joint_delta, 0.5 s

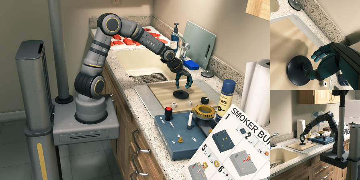R joints -46 20 -37 109 12 19 4, 536 100 985, 0 0 -100, 100 1 0, 33, tips 13 17 104, 20 63 105, 6 63 106. Torso joints 565. Base. Camera 7 -1032 1611, 21 86 -47, 97 -22 4

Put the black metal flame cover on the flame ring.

R528525534517523456485501t500500500i500500500m500500500
